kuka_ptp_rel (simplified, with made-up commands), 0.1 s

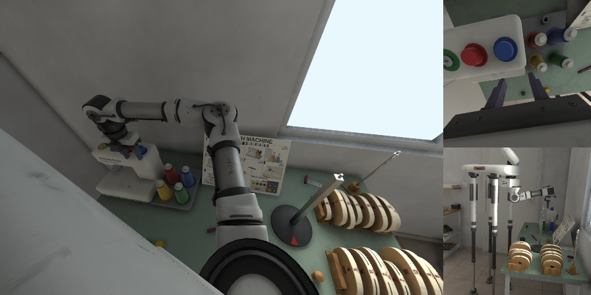R joints -29 102 -91 86 -80 89 93, 416 546 1021, 2 2 -100, 37 -93 -1, 46. Torso joints 687. Base. Head 29 46. Camera 241 38 1480, 61 33 -72, 48 -88 0

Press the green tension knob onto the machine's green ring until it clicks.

PTP_REL {A1 0.65, A2 -0.52, A3 0.02, A4 4.30, A5 -1.21, A6 -0.79, A7 -0.25}
SET_torso({t1 -2.3})
